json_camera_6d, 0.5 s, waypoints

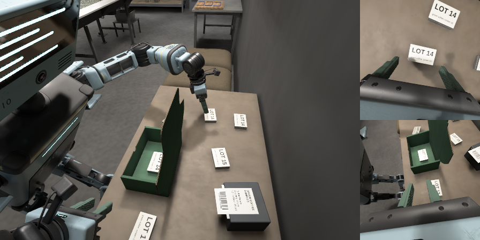R -181 190 410, 17 7 98, 98 12 -18, 33. L 120 -80 880, 32 71 63, -4 67 -74, 104. Base. Camera 625, -3 -73 -68
{"right": {"position": [-0.181, 0.190, 0.410], "rotation": [0.128, -0.991, 0.049, 0.977, 0.118, -0.179], "gripper": 0.033}, "left": {"position": [0.120, -0.080, 0.880], "rotation": [0.947, -0.210, -0.243, -0.039, 0.675, -0.737], "gripper": 0.104}, "base": [0.000, 0.000, 0.000]}

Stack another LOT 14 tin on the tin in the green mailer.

{"right": {"position": [-0.180, 0.190, 0.410], "rotation": [0.128, -0.991, 0.049, 0.977, 0.118, -0.179], "gripper": 0.033}, "left": {"position": [0.147, -0.027, 0.920], "rotation": [0.948, -0.213, -0.237, -0.032, 0.675, -0.737], "gripper": 0.104}, "base": [0.000, 0.000, 0.000]}
